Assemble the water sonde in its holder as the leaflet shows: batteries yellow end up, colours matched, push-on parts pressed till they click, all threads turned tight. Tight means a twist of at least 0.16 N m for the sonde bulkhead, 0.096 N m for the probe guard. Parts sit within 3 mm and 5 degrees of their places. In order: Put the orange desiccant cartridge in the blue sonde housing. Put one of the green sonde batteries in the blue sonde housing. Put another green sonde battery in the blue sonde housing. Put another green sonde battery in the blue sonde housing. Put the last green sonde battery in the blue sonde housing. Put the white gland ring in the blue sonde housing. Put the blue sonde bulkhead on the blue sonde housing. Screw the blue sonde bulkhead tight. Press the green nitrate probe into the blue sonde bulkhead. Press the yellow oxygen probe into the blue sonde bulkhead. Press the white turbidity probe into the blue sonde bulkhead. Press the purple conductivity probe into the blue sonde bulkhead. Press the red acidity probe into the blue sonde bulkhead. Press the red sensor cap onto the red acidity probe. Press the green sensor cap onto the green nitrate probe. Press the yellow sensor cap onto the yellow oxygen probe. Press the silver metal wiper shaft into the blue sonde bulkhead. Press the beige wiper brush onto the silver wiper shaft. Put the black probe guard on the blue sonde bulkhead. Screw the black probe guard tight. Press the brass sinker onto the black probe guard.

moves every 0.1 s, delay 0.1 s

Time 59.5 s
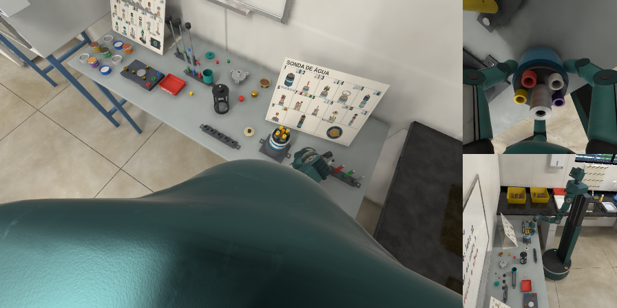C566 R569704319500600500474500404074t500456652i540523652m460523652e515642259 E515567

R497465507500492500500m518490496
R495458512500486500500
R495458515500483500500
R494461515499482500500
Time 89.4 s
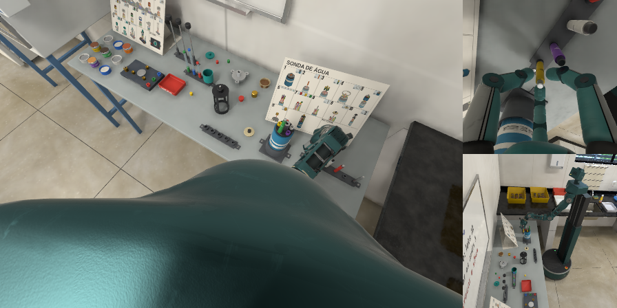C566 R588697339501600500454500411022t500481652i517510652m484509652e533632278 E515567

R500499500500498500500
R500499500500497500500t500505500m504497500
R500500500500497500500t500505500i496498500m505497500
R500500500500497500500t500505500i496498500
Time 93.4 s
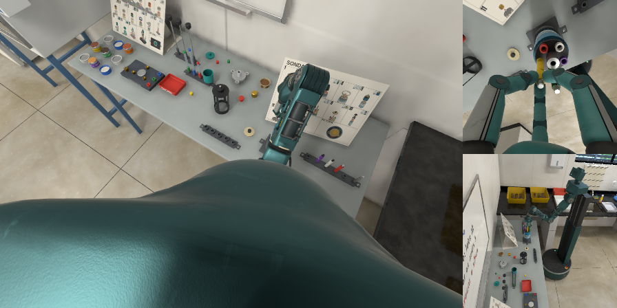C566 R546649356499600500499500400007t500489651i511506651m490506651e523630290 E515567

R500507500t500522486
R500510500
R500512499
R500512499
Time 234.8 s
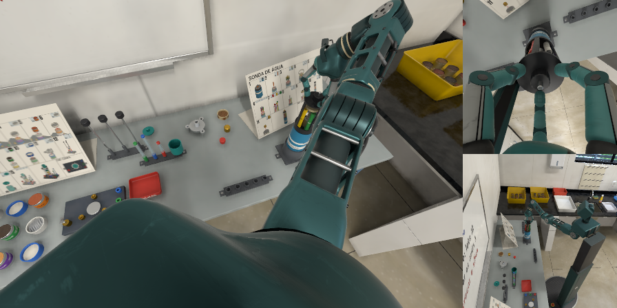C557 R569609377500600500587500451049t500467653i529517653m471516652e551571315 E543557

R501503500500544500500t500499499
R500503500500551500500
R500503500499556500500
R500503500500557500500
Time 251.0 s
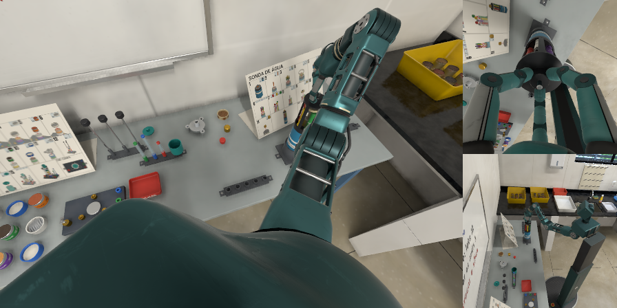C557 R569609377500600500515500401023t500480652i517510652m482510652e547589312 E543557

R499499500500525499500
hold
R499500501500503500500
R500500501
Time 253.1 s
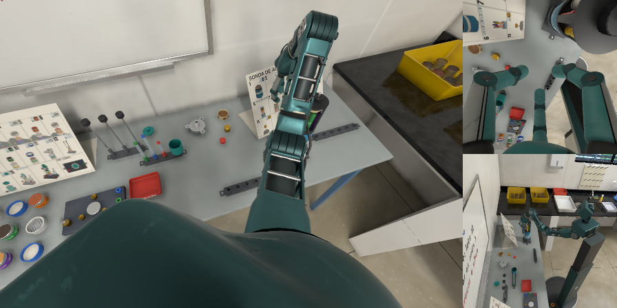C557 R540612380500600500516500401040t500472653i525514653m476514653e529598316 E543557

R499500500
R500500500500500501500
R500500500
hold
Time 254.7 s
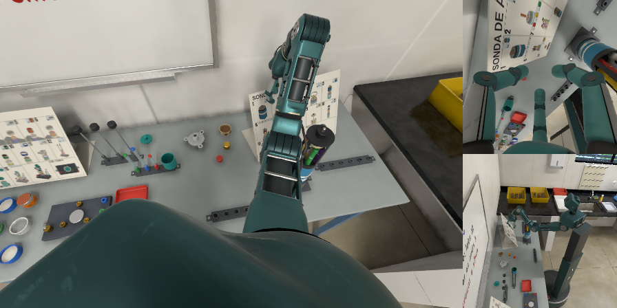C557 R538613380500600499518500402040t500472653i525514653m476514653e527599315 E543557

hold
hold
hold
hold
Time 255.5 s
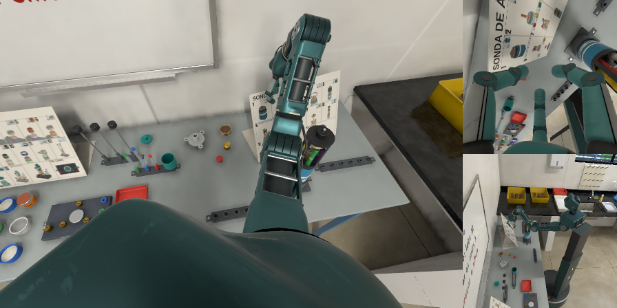C557 R538613381500600500518500402040t500472653i525514653m476514653e528599316 E543557

R490507498500497500500
R478514496500494500500
R467521493500490500500
R460523491500488500500
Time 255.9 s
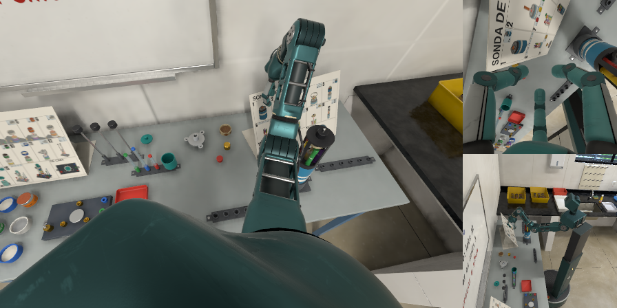C557 R534615380500600500522500402040t500472653i525514653m476514653e525602315 E543557

R456527491500488500500
R457528492500488500500
R459530494500488500500
R460532496500488500500
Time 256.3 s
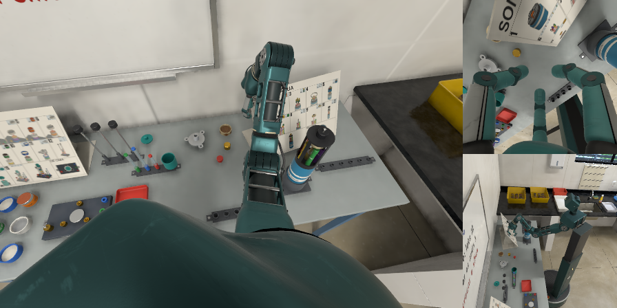C557 R517626376500600500539500408040t500472653i525514653m476514653e517612311 E543557

R462535498500488500500
R464537500499488501500
R469541503500489501500
R475544506500490500500
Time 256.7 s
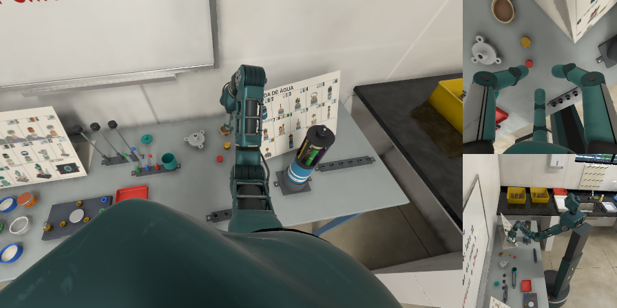C557 R500641375500600500555499416040t500472653i525514653m476514653e508619305 E543557

R482547508500491500500
R489548511501491501500
R497549513501493501500
R502547514501494500500
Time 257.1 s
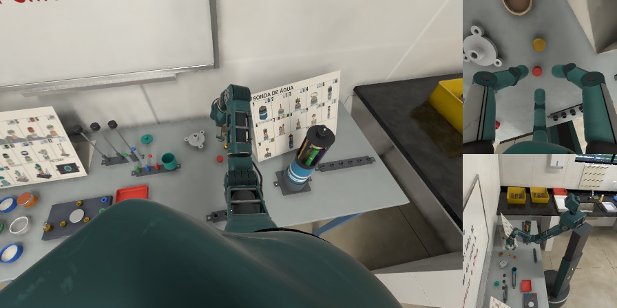C557 R492661379500600499566499425040t500472653i525514653m476514653e505622303 E543557

R506539513501496500500
R507530511501497500500
R505516507
hold
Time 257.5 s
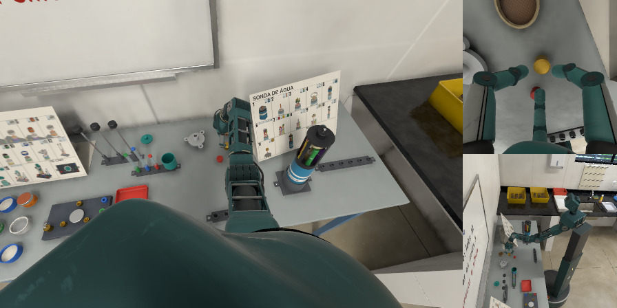C557 R493678384501600499571499430040t500472653i525514653m476514653e506618306 E543557

hold
hold
R501509498500500501500
R502518497
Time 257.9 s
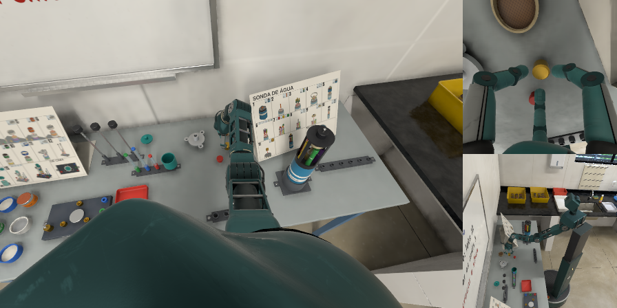C557 R493679385500600500571500430040t500472653i525514653m476514653e506618306 E543557

R502521498
R501517500
R500509500
R500503500
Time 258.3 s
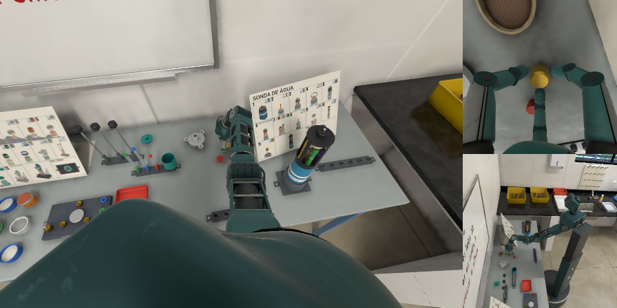C557 R494687384500600500571500430040t500472653i525514653m476514653e507617306 E543557

hold
hold
R500500500500501500500t500503500i497498500m503499500
R500500499500502500500t500506500i495497500m504497500
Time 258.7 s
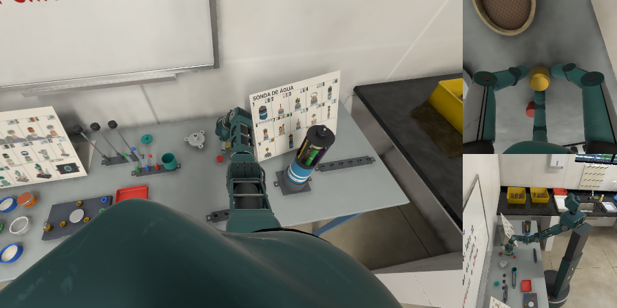C557 R494687384500600500571500430040t500472653i525514653m476514653e507617307 E543557

R500500499500503500500
R500500500500503500500t500505500i495497500m505497500
R500500500500503500500t500501500i495497500m505497500
R500500500500503500500i499500500m502499500
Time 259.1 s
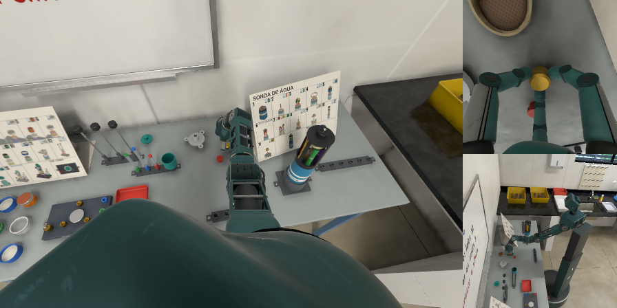C557 R494687384500600500568500427029t500477653i520512653m480512653e507618306 E543557

R500500500500503500500t500512495i486492493m514492493
R500498500500502500500t500524488i474485483m526485483
R499487500t500531482i465480473m535480473
R498473498
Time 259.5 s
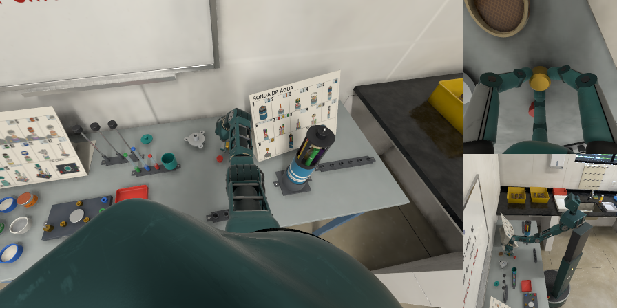C557 R494687383500600500566500425025t500479652i518511652m482510652e506619305 E543557

R496460494500501500500t500529483m533481475
R495451489
R496447486500501500500
R500448484500502500500
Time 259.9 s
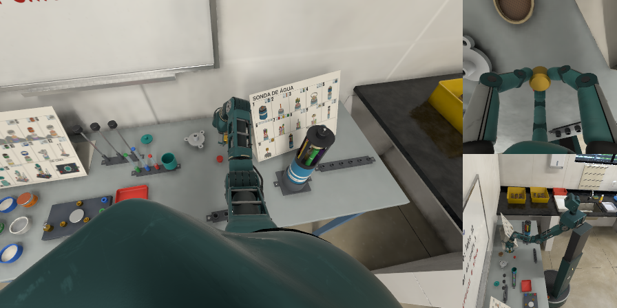C557 R492669380499600500565501424025t500479652i518511652m482510652e506622302 E543557

R508449484499504500500
R517451484499505500500
R527455487499506500500
R535460490499507500500
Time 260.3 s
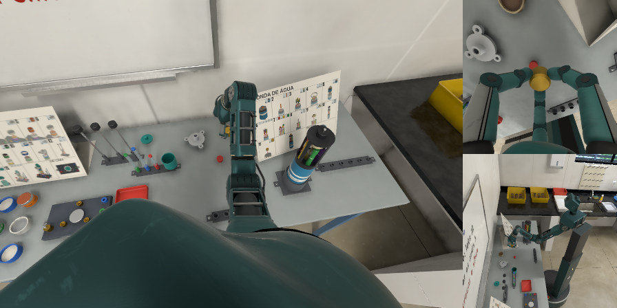C557 R497648374499600501561501420025t500479652i518511652m482510652e507623301 E543557

R542465494499508500500
R546469497499509500500
R549474500499509500500
R551477503500509500500
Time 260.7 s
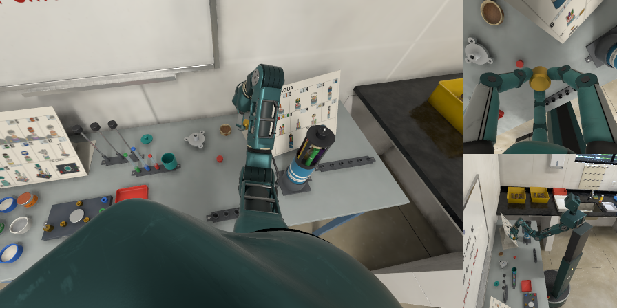C557 R514634371499600500550501414025t500479652i518511652m482510652e515619305 E543557

R551480505500509499500
R551481506500509499500
R551481507500508500500
R549482508500508500500
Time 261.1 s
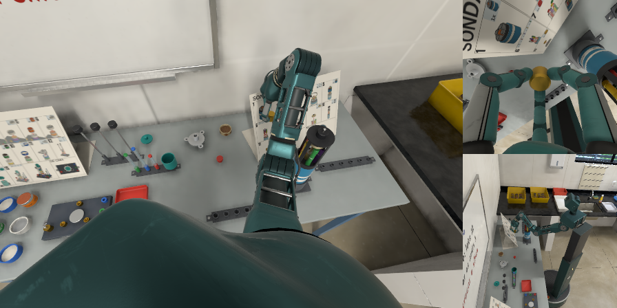C557 R536626374500600500538500408025t500479652i518511652m482510652e526612308 E543557

R542484508500507500500
R532487507500506499500
R517492504
R505496501
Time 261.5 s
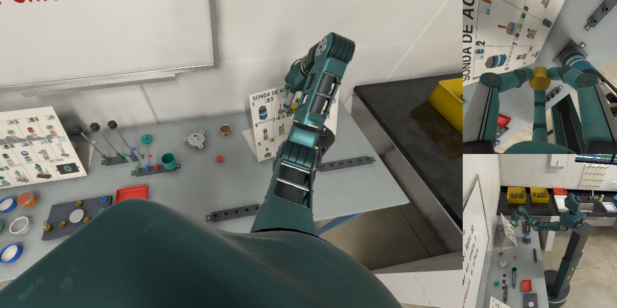C557 R552620377499600500529500404025t500479652i518511652m482510652e536602311 E543557

hold
hold
hold
hold
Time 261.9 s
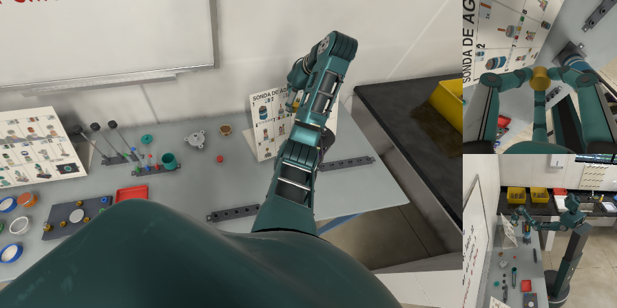C557 R553620377500600500530500404025t500479652i518511652m482510652e537602311 E543557

B496500500
B485500500
B469500499
B455500496
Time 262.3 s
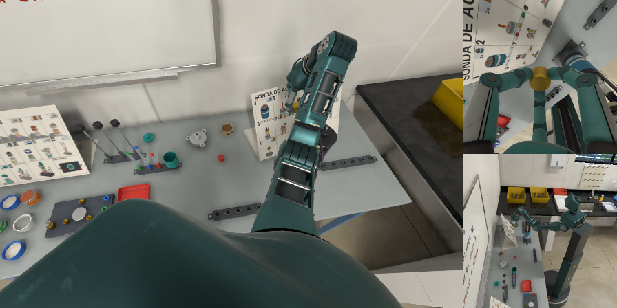C557 R552621376499600500530500404025t500479652i518511652m482510652e536601311 E543557

B447501495
Ri467479474 B445501495
Ri467479474 B449501497
Ri467479474 B459501499
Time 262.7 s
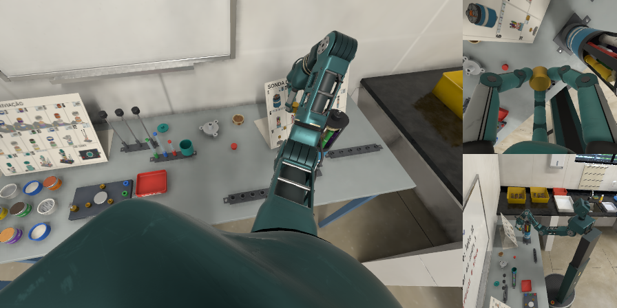C557 R553619377500600500530500404025t500479652i518511652m482510652e540602315 E543557

Ri467479474 B473501500
Ri467479474
Ri467479474
Ri467479474
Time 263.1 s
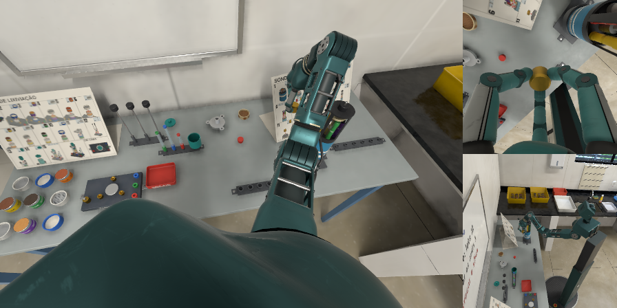C557 R553619377500600500530500404025t500479652i518511652m482510652e538602312 E543557

Ri467479474
Ri467479474
Ri467479474
Ri467479474
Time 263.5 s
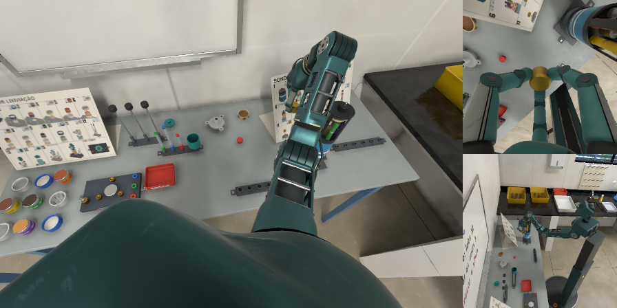C557 R552620377500600500530500404025t500479652i518511652m482510652e537602311 E543557

Ri467479474
Ri467479474
Ri467479474
Ri467479474 B500500500
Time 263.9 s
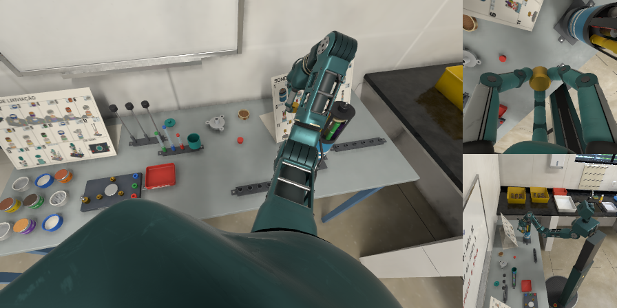C557 R552620377500600500530500404025t500479652i518511652m482510652e537602311 E543557

R504494497i467479474
R513487495i467479474
R525479493i467479474
R534473491i467479474
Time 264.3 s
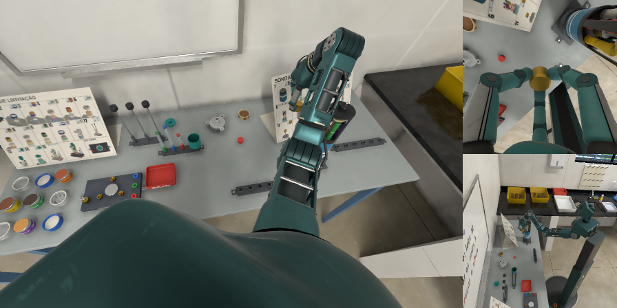C557 R556617376500600500530500404025t500479652i518511652m482510652e539600311 E543557

R538471489i467479474
R539471488i467479474
R540473488i467478474
R540474488i467478474
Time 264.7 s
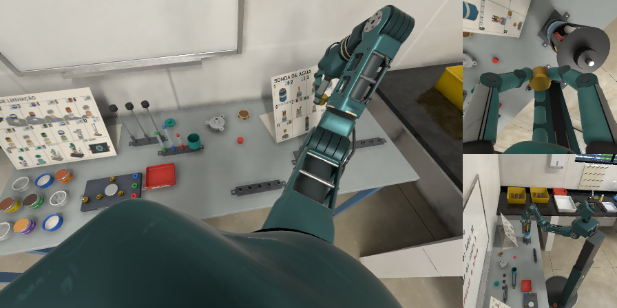C557 R572605371500600500530500404025t500479652i518511652m482510652e549590311 E543557

R536478489i467478474
R530482491i467478474
R519489494i467478474
R507495497i467478474
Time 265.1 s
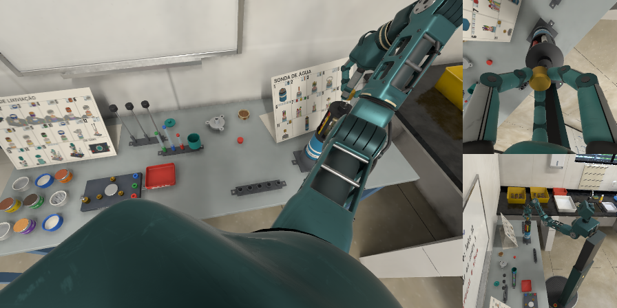C557 R586597367500600500530500404025t500479652i518511652m482510652e558579308 E543557

Ri467478474
R499499500i467478474
Ri467478474
R500503499i467478474
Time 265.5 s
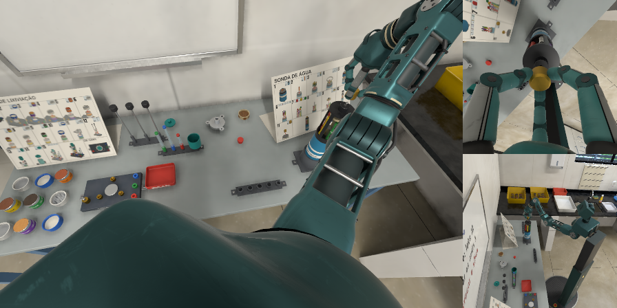C557 R587596367500600500530500404025t500479652i518511652m482510652e559577308 E543557

R500509498501500500500i467478474
R500513498i467478474
R500512499i467478474
R499512500i467478474
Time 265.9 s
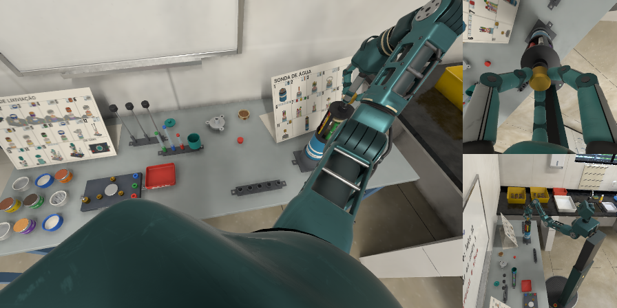C557 R587600366500600501530501405025t500479652i518511652m482510652e559581307 E543557

R499512500i467478474
R500509500i467478474
R500504500i467478474
Ri467478474
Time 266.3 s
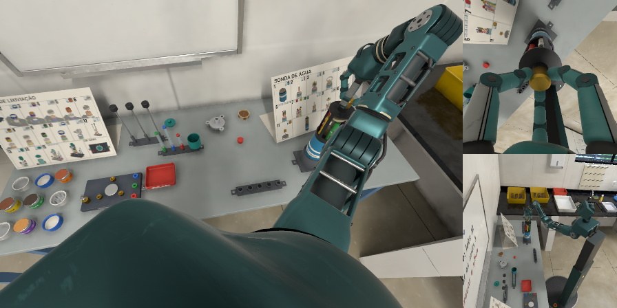C557 R587604366500600501530501404024t500479652i518511652m482510652e559584307 E543557

Ri467478474
Ri467478474m532481476
R500505500i467478474
R500511500i467478474
R500513500i467478474
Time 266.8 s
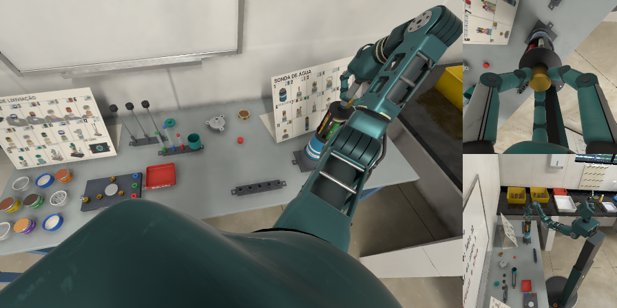C557 R587604366500600502530502405024t500479652i518511652m483510651e559584307 E543557

R500514500499500501500i467478474
R500509501i467478475
R500502501
R500498501
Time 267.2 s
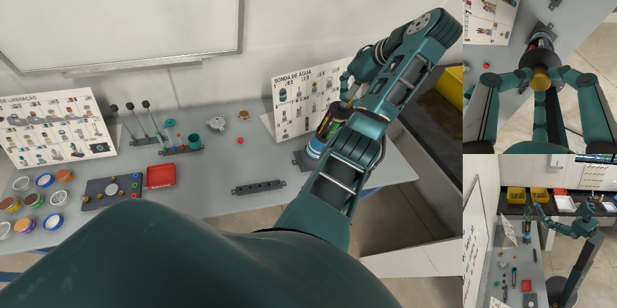C557 R588604367500600502530502404024t500479652i518511652m483510651e559585307 E543557

R500497501
Rm533481475
hold
hold
R499498500500501500500t500521489i475485484m525486484
